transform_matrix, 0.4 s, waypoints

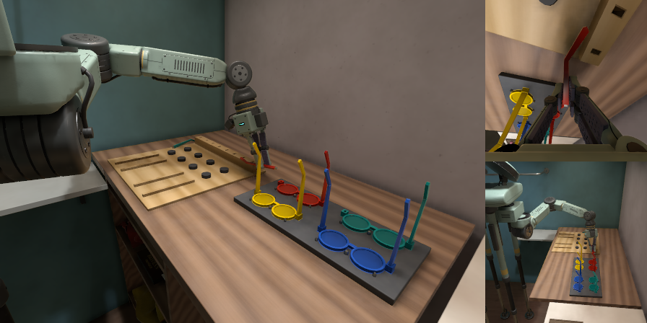R 712 49 863, 10 -33 -94, 97 24 2, 10. Base. Camera 207 -403 1135, 64 67 -37, 73 -68 3
matrix: -0.217 0.971 0.096 0.712 0.915 0.237 -0.327 0.049 -0.341 0.017 -0.940 0.863; gripper: 0.010
base: 0.000 0.000 0.000

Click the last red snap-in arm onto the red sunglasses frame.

matrix: 0.075 0.994 0.082 0.712 0.919 -0.037 -0.392 0.045 -0.386 0.105 -0.916 0.879; gripper: 0.000
